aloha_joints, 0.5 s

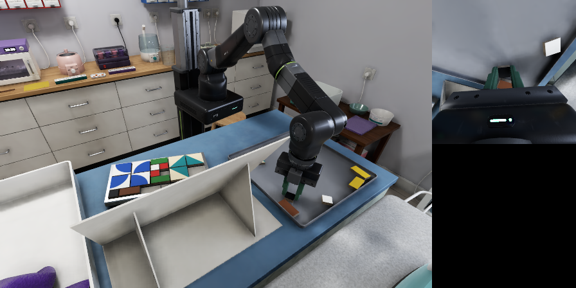R joints 14 68 43 0 69 57, 723 -236 23, 0 0 -100, 95 32 0, 26. Torso joints 495. Base. Camera 944 -711 541, -62 52 -58, 64 77 1
[0.248, 1.189, 0.744, -0.001, 1.211, 1.000, 0.24, 0.495, 0.000, 0.000, 0.000]

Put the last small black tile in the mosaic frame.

[0.250, 1.172, 0.744, -0.001, 1.229, 0.999, 0.15, 0.495, 0.000, 0.000, 0.000]
